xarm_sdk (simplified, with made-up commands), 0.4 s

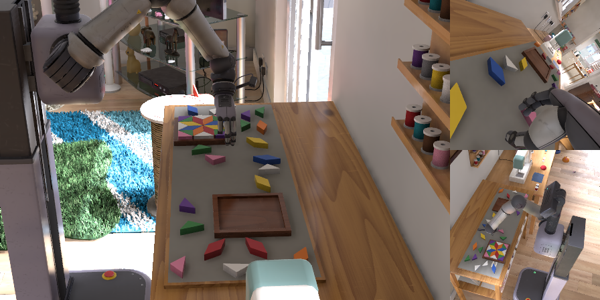R 462 -86 55, 0 0 -100, 0 -100 0, 37, tips 13 15 104, 20 64 105, 5 64 105, -8 34 56. Base. Camera 377 -1762 839, 4 90 -44, 100 -5 -1
arm.set_servo_cartesian([461.6, -86.0, 54.7, -179.9, 0.0, -0.1])
arm.set_gripper_position(387)
arm.move_thumb(12.8, 14.6, 104.4)
arm.move_index(19.6, 64.0, 105.4)
arm.move_middle(5.2, 63.8, 105.1)
arm.move_ring(-8.4, 33.8, 55.6)
base.move(0.0, 0.0, 0.0)

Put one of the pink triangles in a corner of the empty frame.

arm.set_servo_cartesian([456.0, -92.3, 59.7, -179.9, 0.0, 12.8])
arm.set_gripper_position(389)
arm.move_thumb(12.9, 14.4, 104.4)
arm.move_index(19.6, 64.1, 105.4)
arm.move_middle(5.1, 63.9, 105.0)
arm.move_ring(-7.7, 33.8, 55.6)
base.move(-0.2, 0.0, 0.0)
